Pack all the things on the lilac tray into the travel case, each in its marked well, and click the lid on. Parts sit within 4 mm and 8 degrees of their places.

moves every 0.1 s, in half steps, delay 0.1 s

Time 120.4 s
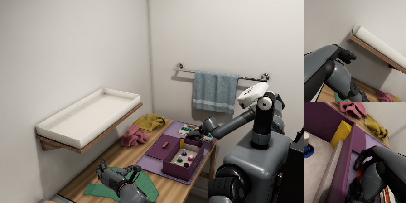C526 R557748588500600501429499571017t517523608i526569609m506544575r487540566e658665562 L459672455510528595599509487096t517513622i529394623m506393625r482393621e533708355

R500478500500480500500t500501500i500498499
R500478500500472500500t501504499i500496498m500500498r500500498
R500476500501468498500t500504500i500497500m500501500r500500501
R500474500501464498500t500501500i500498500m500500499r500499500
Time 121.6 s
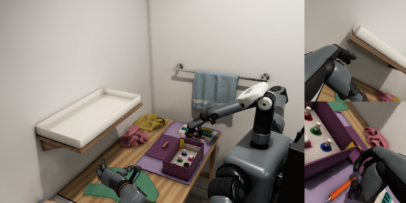C526 R558731589501600502400501505010t517528607i526565609m506544575r487540567e660652559 L459672455510528595599509487096t517513622i529394623m506393625r482393621e533708355

R508484501500462496500
R510494502501462498500
R509510504501462498500
R506522502499462497500
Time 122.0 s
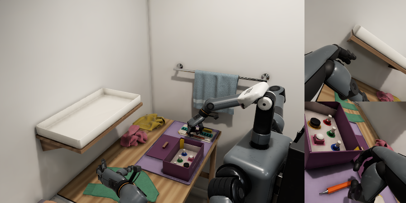C526 R560729589502600502403503476009t517528607i526565609m506544575r487540567e658652560 L459672455510528595599509487096t517513622i529394623m506393625r482393621e533708355

R504528501499462497500e472516517
R502528501501462498500
R502526501501464498500
R502524501501466498500
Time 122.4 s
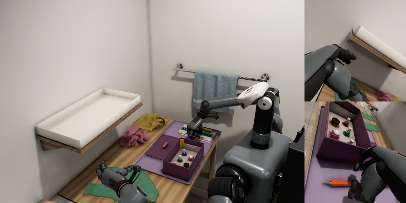C526 R560735589503600502414504449009t517528607i526565609m506544575r487540567e653656564 L459672455510528595599509487096t517513622i529394623m506393625r482393621e533708355

R502520501501474498500
R499514502501482498500
hold
R500500500
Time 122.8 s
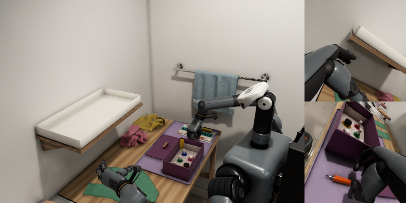C526 R560738589503600503424504435009t517528607i526565609m506544575r487540567e648660566 L459672455510528595599509487096t517513622i529394623m506393625r482393621e534708355

hold
hold
R500522500
R499542502501502498500
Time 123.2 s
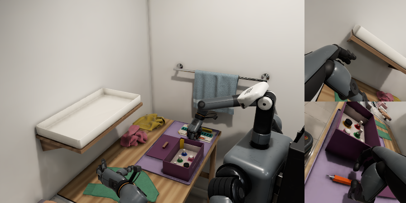C526 R561739589503600503424505435009t517528607i526565609m506544575r487540567e648660566 L459672455510528595599509487096t517513622i529394623m506393625r482393621e533708355

R499548502
R500540500500502500500
R500524500500502500500
hold
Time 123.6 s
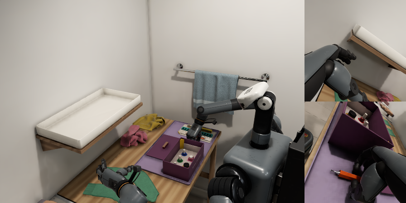C526 R561748590504600503423505436009t517528607i526565609m506544575r487540567e646664567 L459672455510528595599509487096t517513622i529394623m506393625r482393621e533708355

hold
Rt500502500i500497500
Rt500505500i500495500
Rt500504500
Rt500503500i500495500
